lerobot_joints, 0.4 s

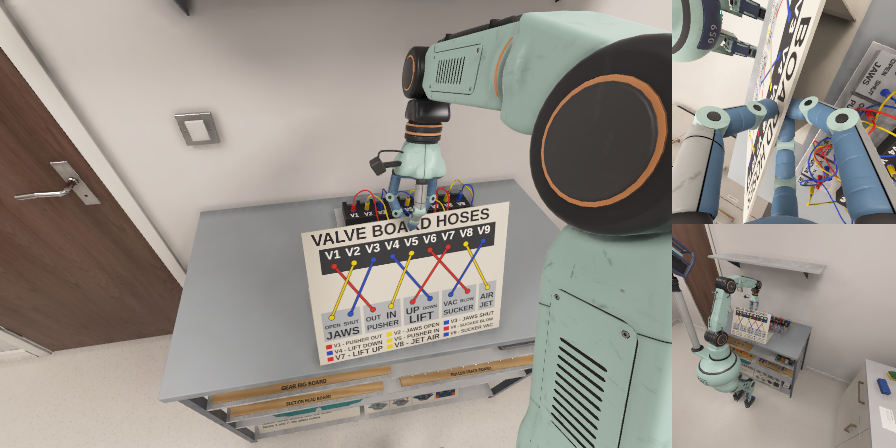R joints 0 19 84 3 91 8, 422 18 1116, -36 5 -93, 92 -14 -37, 7, tips 0 -15 145, 10 3 146, -6 6 145. Torso joints 274. Base. Camera 52 202 1523, 67 -7 -74, -10 -99 0
{"j1.pos": -0.5, "j2.pos": 18.7, "j3.pos": 84.0, "j4.pos": 3.2, "j5.pos": 90.5, "j6.pos": 8.4, "grip.pos": 5, "thumb_x.pos": 0.0, "thumb_y.pos": -15.2, "thumb_z.pos": 145.1, "index_x.pos": 10.0, "index_y.pos": 3.1, "index_z.pos": 145.6, "middle_x.pos": -6.2, "middle_y.pos": 5.6, "middle_z.pos": 145.3, "t1.pos": 273.7, "forward.pos": 0.0, "left.pos": 0.0, "turn_left.pos": 0.0}

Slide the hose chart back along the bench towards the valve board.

{"j1.pos": -0.4, "j2.pos": 18.7, "j3.pos": 84.1, "j4.pos": 3.1, "j5.pos": 90.5, "j6.pos": 8.4, "grip.pos": 28, "thumb_x.pos": 0.0, "thumb_y.pos": -27.9, "thumb_z.pos": 146.6, "index_x.pos": 23.6, "index_y.pos": 12.5, "index_z.pos": 146.3, "middle_x.pos": -24.9, "middle_y.pos": 14.6, "middle_z.pos": 146.5, "t1.pos": 273.7, "forward.pos": 0.0, "left.pos": 0.0, "turn_left.pos": 0.0}
